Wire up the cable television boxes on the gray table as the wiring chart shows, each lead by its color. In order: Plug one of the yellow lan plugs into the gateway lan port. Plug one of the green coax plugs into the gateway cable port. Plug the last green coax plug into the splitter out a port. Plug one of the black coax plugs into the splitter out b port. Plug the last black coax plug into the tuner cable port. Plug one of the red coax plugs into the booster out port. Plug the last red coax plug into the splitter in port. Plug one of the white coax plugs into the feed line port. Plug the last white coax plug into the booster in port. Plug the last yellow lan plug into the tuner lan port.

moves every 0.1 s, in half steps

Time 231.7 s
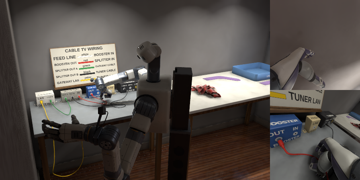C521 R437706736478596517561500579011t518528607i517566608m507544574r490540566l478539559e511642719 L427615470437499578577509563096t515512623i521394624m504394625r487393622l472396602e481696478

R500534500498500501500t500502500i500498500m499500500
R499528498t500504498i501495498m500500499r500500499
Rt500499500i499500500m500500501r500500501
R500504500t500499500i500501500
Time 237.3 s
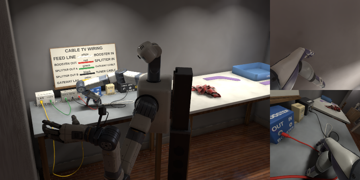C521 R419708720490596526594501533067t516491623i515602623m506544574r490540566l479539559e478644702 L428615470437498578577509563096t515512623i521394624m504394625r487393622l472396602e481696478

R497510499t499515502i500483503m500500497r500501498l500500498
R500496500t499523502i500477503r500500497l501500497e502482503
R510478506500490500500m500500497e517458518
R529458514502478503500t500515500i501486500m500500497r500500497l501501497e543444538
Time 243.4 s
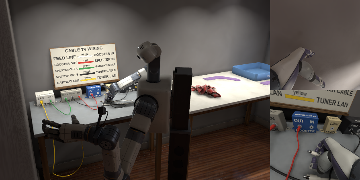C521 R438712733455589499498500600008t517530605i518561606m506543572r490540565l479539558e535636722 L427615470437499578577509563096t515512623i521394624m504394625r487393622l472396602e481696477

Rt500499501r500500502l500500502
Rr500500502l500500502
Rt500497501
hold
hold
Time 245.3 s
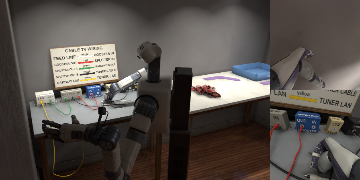C521 R437712732454589497493500600004t518532606i519558608m506543574r490540566l479539560e535636722 L427615470437499578577509563096t515512623i521394624m504394625r487393622l472396602e481696477

Rt500502500i500498499r500500499
Rt500507498i501496497m500500497r500500497l500500498
Rt500510497i501494496l501500497
Rt500509497i501493497m500500497r500500497
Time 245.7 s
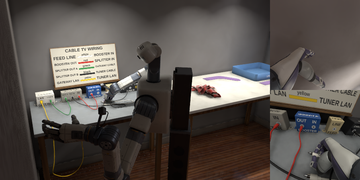C521 R437712732454589497493500600002t518533605i519556607m506543572r490540564l479539558e535636722 L427615470437499578577509563096t515512623i521394624m504394625r487393622l472396602e481696477

Rm500500497r500500497l501501497
Rm500500497r500500497
Rm500500497r500500497l500500498
Rm500500497r500500497l500500498
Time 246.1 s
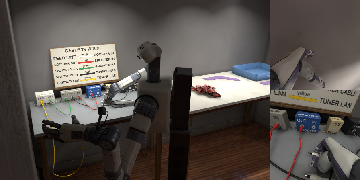C521 R437712732454589497493500600001t518534606i519556607m506544569r490540561l479540555e535636722 L427615470437499578577509563096t515512623i521394624m504394625r487393622l472396602e481696477

R501504502
R503492505m500500497r500501497l500501498
R506476510497502499500
R511460519492512502500t500506497m500500497l500501498
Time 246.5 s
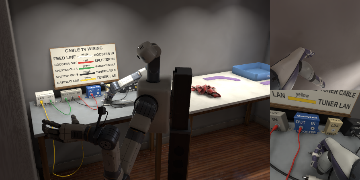C521 R437709734455589496494501600001t518534606i519557608m506544565r490541557l479540552e537636722 L427615470437499578577509563096t515512623i521394624m504394625r487393622l472396602e481696477

R519456528488526503500t500503499i501496498m500501498r500501499
R524464537481540504500t500502499l500501499
R524476542478546506500m500501500r499502500
R527486542476550507500
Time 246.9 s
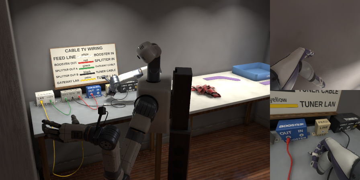C521 R442702742451587498523515596002t518534606i519557608m506545563r490542557l478541551e540635722 L427615470437499578577509563096t515512623i521394624m504394625r487393622l472396602e481696477

R526492541475550505500m500500501l500500501
R525494539475550505500
R522498538475550505500
R522500538476548507500
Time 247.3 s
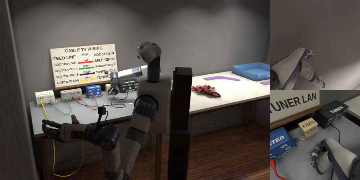C521 R447701750447585501554533578002t518534606i519557608m506545564r490543557l478541552e540635722 L427615470437499578577509563096t515512623i521394624m504394625r487393622l472396602e481696477

R524504537476548507500
R523504535477548504500l501500500
R519504533479544503500
R515506526483536503500
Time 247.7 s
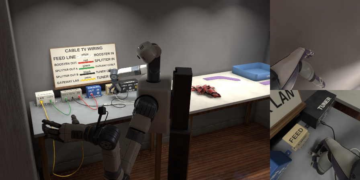C521 R452702757445583506574546550002t518534606i519557608m506545564r490543557l478542552e538635722 L427615470437499578577509563096t515512623i521394624m504394625r487393622l472396602e481696477

R512508521486530504500
R508506514489522502500
R505504509494514501500
R503502505
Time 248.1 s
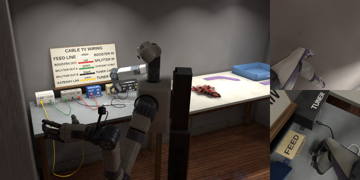C521 R453703760444583509579550536002t518534606i519557608m506545564r490543557l478542552e536635722 L427615470437499578577509563096t515512623i521394624m504394625r487393622l472396602e481696477

hold
hold
hold
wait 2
R500502507500506500500t501503498
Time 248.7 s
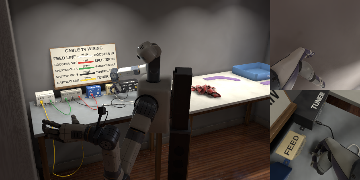C521 R453703760444583509579550536002t518534606i519557608m506545564r490543557l478542552e536635722 L427615470437499578577509563096t515512623i521394624m504394625r487393622l472396602e481696477

R496502514501510502500m500500499r500500499
R493502520504512502500t501504498l500500499
R493502520504512502500
R494502517503510501500
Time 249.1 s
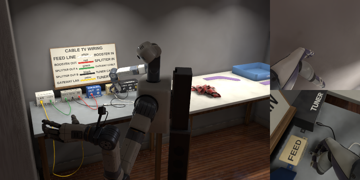C521 R452704764444582514581550530002t518534606i519557608m506545563r490543557l478542551e534635722 L427615470437499578577509563096t515512623i521394624m504394625r487393622l472396602e481696477

R495500515
R494500513
R494500510
R494500510
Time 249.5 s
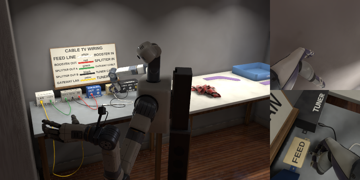C521 R451704767445582516582550529002t518534606i519557608m506545563r490543556l478542551e531635722 L427615470437499578577509563096t515512623i521394624m504394625r487393622l472396602e481696477

R496500509
R496500509
R497500511i501494497
R496500509t501505497
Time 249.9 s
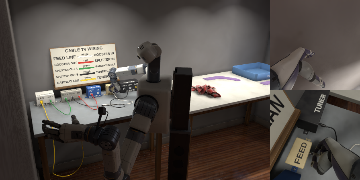C521 R451704768445582516582550529002t517534606i519557608m506545563r490543556l478542551e530635722 L427615470437499578577509563096t515512623i521394624m504394625r487393622l472396602e481696477

Rt502506497i501492496
Rt502507496i501492495
Rt503508496i502491495
Rt503509496i502490495m500501499
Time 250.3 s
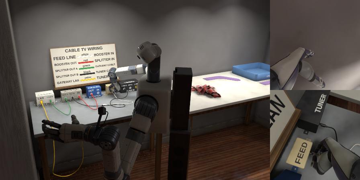C521 R450704768445582516582550529001t517534606i519557607m506545563r490543556l478542551e530635722 L427615470437499578577509563096t515512623i521394624m504394625r487393622l472396602e481696477

hold
R499500505t503514493i503486492m500501500
R496498509t503518490i503483489
R495498512t504518489i504483488
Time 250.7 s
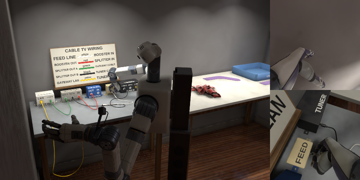C521 R450703769445582516582550529001t517535606i519556607m506546563r490543556l478542551e530635722 L427615470437499578577509563096t515512623i521394624m504394625r487393622l472396602e481696477

R495498515t504520489i504482488
R495498515t504519489i504481488m500499500
R496500516
R494500517501500502500
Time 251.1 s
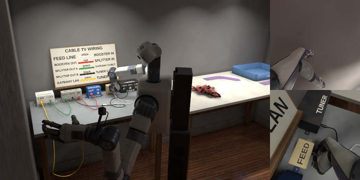C521 R450703770445582516582550529000t516535606i519556608m506545563r490543556l478542551e529635722 L427615470437498578577509563096t515512623i521394624m504394625r487393622l472396602e481696477

R495500515
R496498514
hold
hold
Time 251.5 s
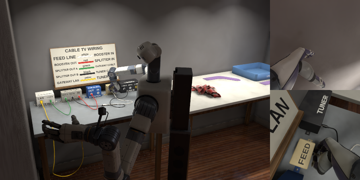C521 R450703770444582516582550529000t515535606i518556608m506545563r490543556l478542551e528635722 L427615470437498578577509563096t515512623i521394624m504394625r487393622l472396602e481696477

hold
R499500503
R504502495
R505502493
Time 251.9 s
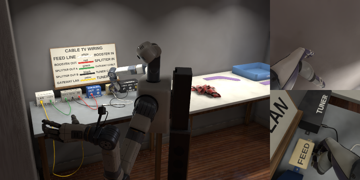C521 R450703770444581516581550529001t517535606i519556608m506545563r490543556l478542551e529635722 L427614470437499578577509563096t515512623i521394624m504394625r487393622l472396602e481696477

R505500493
R503500494t502520487
hold
hold
Rt501511494i502490494
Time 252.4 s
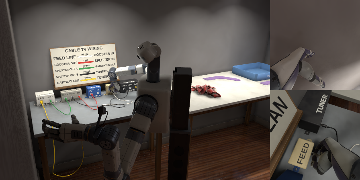C521 R450703770444581516581550529000t518535606i519556608m506545563r490543556l478542551e530635722 L427614471437499578577509563096t515512623i521394624m504394625r487393622l472396602e481696477

Rt501500500i500499500
Rt500498500i500502500
Rt500495501i499504500
R502500496t499492500i499510499m500499503r500499502l500499501
